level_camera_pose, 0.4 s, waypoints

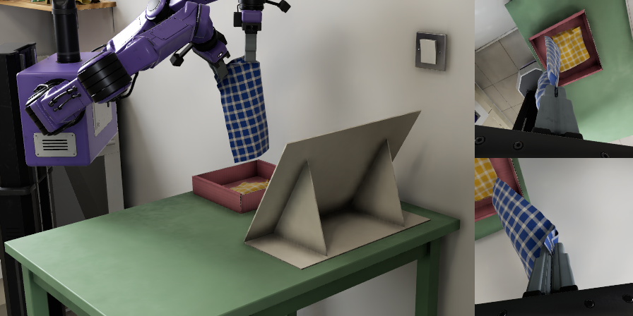R -55 358 2009, 25 72 64, -65 -36 66, 6. L 24 324 2021, -5 100 -1, 3 -1 -100, 3. Base. Camera 685, -1 28 96, 100 3 0
R486590752525572564435464566006 L506581755495600499503499400003 B500500500

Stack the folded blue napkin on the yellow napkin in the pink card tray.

R486588749523583551436473572000 L506582756495600498524500403000
